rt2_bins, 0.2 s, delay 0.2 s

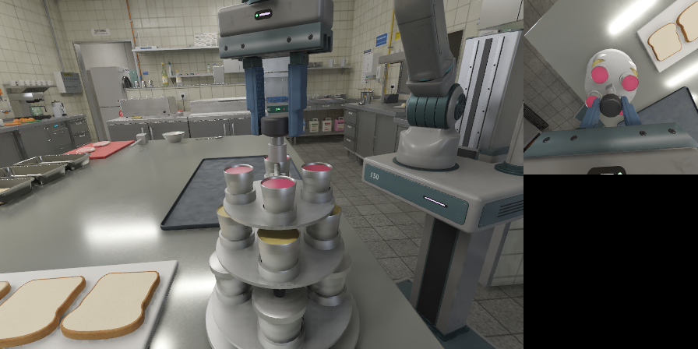R 619 247 1126, 0 1 -100, 69 -72 0, 36. Camera 728 522 1170, -29 -90 -33, -95 32 -5

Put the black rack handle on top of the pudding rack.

0 128 128 123 128 128 128 255
